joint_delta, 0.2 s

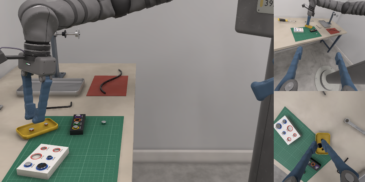R joints 66 44 -67 69 -139 95 -17, 668 -369 54, 18 3 -98, 18 -98 0, 17. L joints 15 41 -7 133 -116 94 -53, 397 109 223, 14 -85 -51, -97 -21 9, 124. Camera 947 347 409, -62 -69 -37, -75 67 0

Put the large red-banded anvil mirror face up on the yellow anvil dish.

R488513503501507489494498 L501500499500500500500500
